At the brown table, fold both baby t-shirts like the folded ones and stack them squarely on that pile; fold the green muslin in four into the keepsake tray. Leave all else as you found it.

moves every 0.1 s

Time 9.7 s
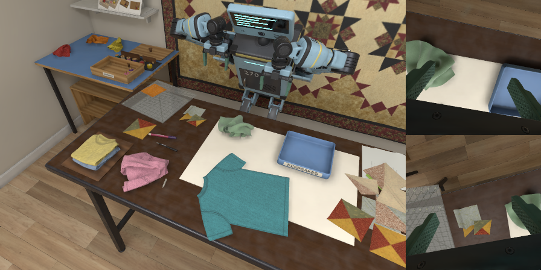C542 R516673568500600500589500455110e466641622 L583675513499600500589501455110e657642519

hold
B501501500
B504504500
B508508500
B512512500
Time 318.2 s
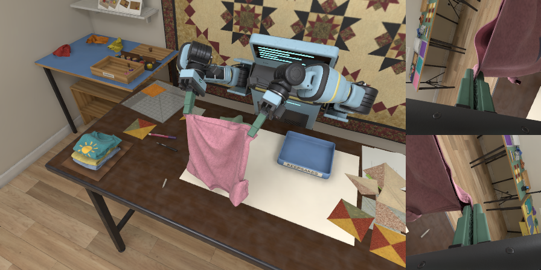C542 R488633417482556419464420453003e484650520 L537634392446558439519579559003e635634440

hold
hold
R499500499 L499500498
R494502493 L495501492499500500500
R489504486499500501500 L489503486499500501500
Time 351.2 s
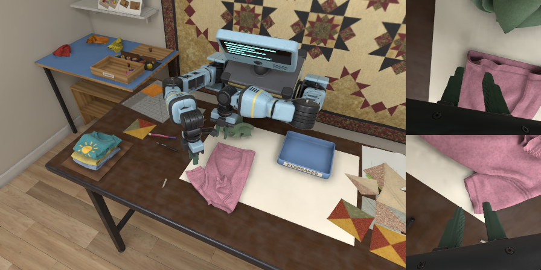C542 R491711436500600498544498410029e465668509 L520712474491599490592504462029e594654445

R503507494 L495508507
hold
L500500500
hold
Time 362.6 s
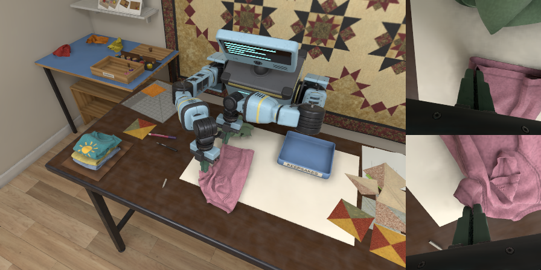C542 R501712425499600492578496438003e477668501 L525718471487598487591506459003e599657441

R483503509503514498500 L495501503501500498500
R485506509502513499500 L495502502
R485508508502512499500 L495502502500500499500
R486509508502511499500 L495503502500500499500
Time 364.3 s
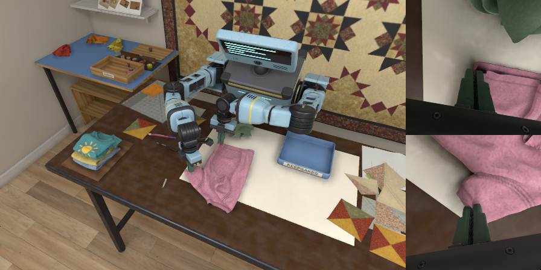C542 R487721432500600498551498414003e466673507 L520721473491599488591503460003e592659444

hold
R501500500
hold
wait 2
R500496499500499500500 L501499499
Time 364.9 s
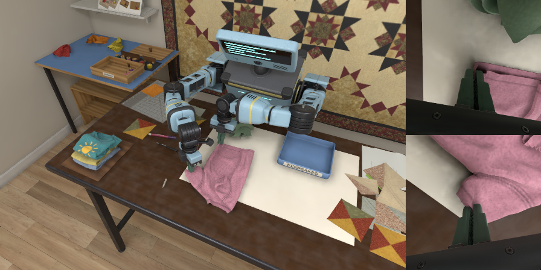C542 R487721432500600498551498414003e467673507 L520721473491599488591503460003e592659444

R501492498500497500500 L501498499
R503490497499496500500 L501497499e501495501
R505490497499495500500 L502497499
R506490496499493501500 L502497499
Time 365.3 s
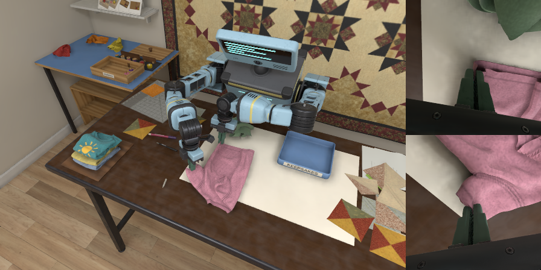C542 R489716431500600497557498418003e468671506 L521720473491599488591503460003e593658444

R507491494499491501500 L502497498500500501500
R509491493499490501500 L503496498
R513492491498489501500 L505496498500500502500
R516493489497487501500 L506496497499500503500
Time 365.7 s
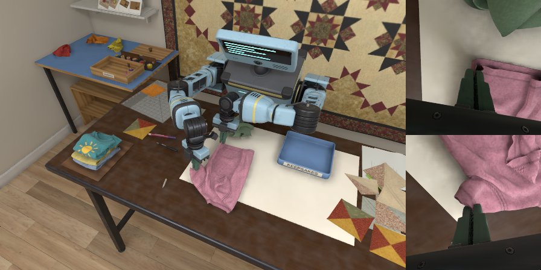C542 R494713428499600494569497428003e472669504 L523718472489599488591506459003e595657443

R518494488498485501500 L506496497499500503500
R519496488498484502500 L506497497499500503500
R520498489497484502500 L507499497499500503500
R520499489497483502500 L507500497500500502500
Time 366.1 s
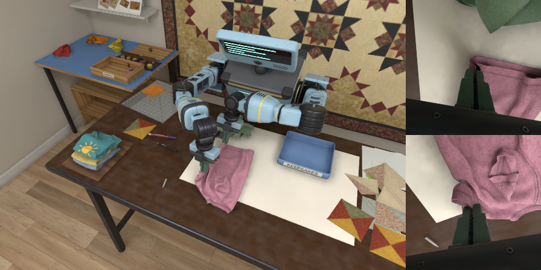C542 R502711423498600490585496448003e478668500 L526717471484598487591509459003e600656441

R520500490497483503500 L507500497500500502500
R520501490497484503500 L507501497500500502500
R520502491497484503500 L507502497500500502500
R519502491498484503500 L506502497
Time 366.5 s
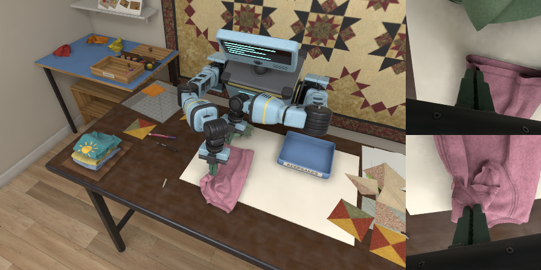C542 R511712419497599485596499471003e483668497 L529718470481597487591512459003e604657439

R518503492498485503500 L505502498499500501500
R516504493498486503500 L505503498499500502500
R515506494499487503500 L505504498
R514507495500488503500 L504504499500500501500
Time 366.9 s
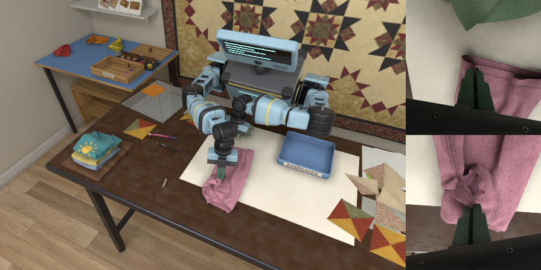C542 R519714416496598483600503491003e489669495 L531719469480597486590513459003e607657438

R513507495500489502500 L503504499500500502500
R511506496499490502500 L503503499
R509506497499492502500 L503503499499500501500
hold
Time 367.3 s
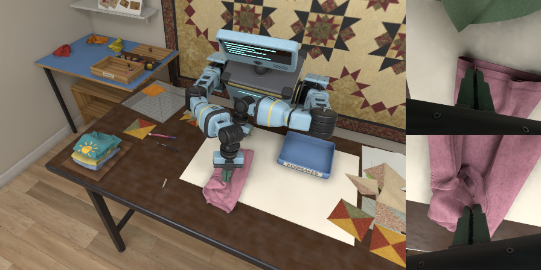C542 R523716414495598481600506505003e492670494 L532721469478596485590514459003e609658437

R502501499500499500500
hold
hold
R500503500 L500502500501500498500
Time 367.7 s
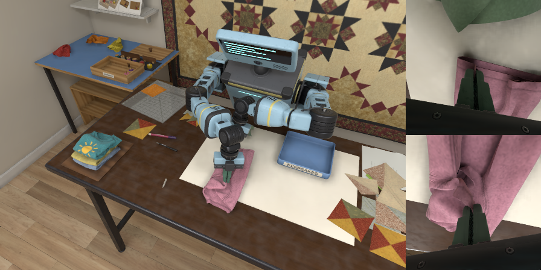C542 R523716414495598481600506505003e493670493 L532721469478596485590514459003e609658437

R501507500500500500510 L500503500501500497500
R501507500500500500504 L499503500501500497500
L500502500500500497510
R500501500499500500504 L501501500499500498509
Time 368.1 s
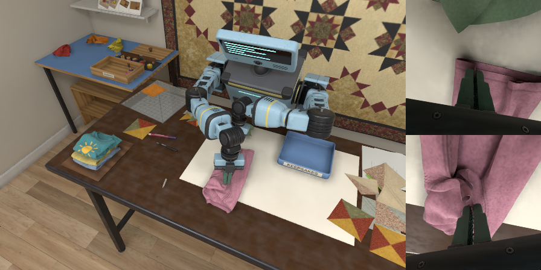C542 R524719414495598481600506505004e493671493 L532722469483597486591510459010e607659438

R500501500498500499518 L500499500499500498515
R500501500498499498500 L500499500499500498500
R501500499498499498500
R503500498497500498500 L501500499
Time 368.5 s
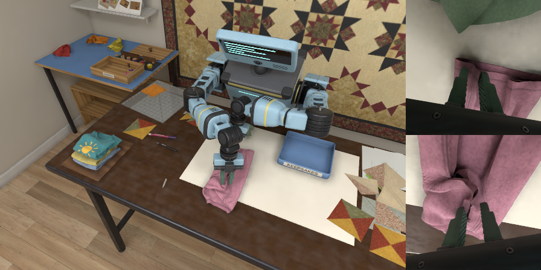C542 R524719414498597478600504506022e490672494 L532722469485598485591508459018e606658438

R506500498496500498500 L503500498
R511500496496500497500 L505500498499499500500
R515500494495500496500 L506500498
R518500493495501496500 L507500496e508495499
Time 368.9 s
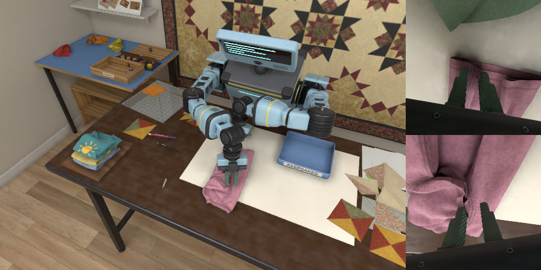C542 R529719412503596471600499505022e489673494 L535722468485597484591508460018e608658438

R518500493495501496500 L508500496e510496498
R515500494496501497500 L509499496
R510499496497501498500 L509499496499500501500
R504497499499503498500 L511498496500499502500
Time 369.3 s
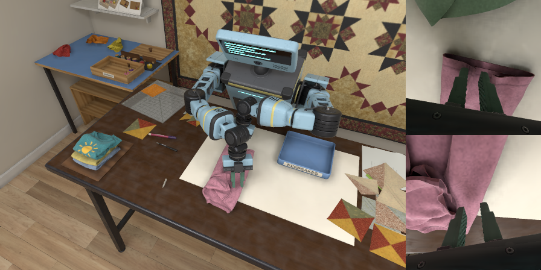C542 R535718410506594466600495503022e491674493 L539721466484597483591508460018e612657437

R499494501501504497500 L512496496501498502503
R494488503502506497500 L514492496502495504500
R491483506502508497503 L515489496503493506504
R489480507503510496500 L516487497504491506500
